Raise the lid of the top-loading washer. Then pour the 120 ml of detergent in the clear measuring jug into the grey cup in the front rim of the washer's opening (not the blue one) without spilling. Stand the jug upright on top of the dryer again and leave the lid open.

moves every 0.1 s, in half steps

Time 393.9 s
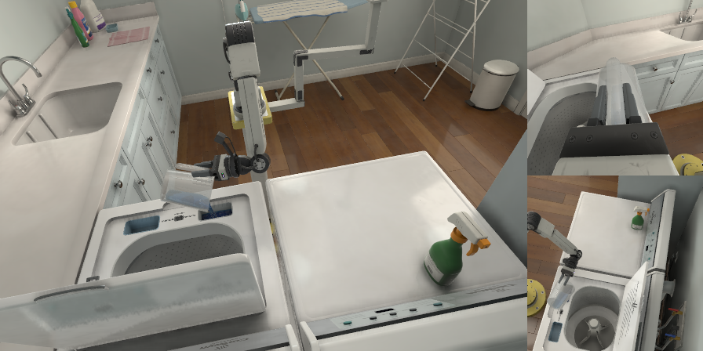C544 R436645409400507502502500600022

hold
R500500500501500502500
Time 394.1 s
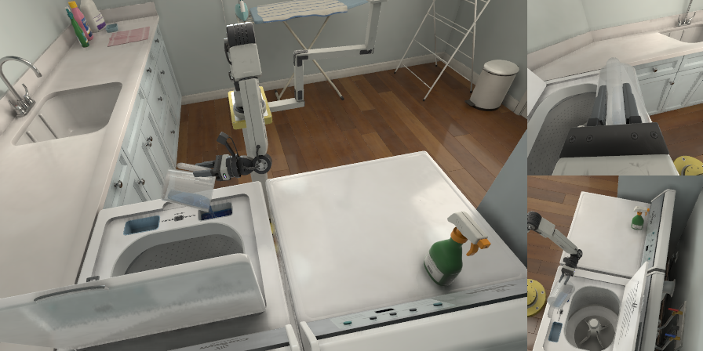C544 R436645409400506502502500600022

hold
hold
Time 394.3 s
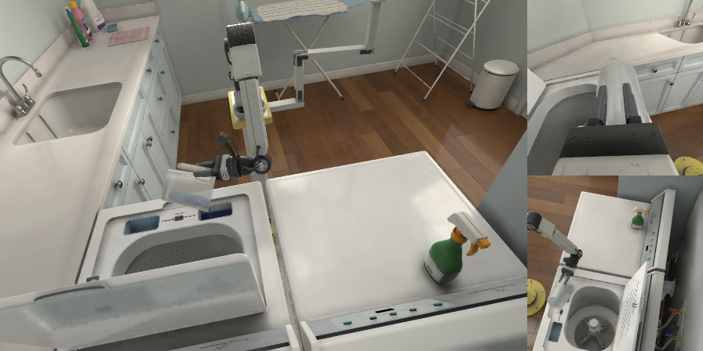C544 R436645409400505502502500600022

hold
hold
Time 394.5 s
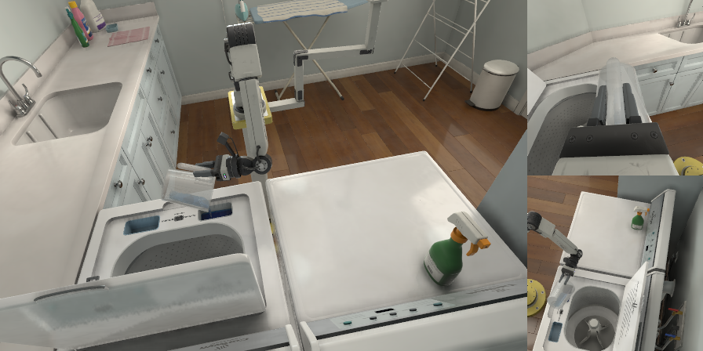C544 R436645409400505502502500600022

hold
hold
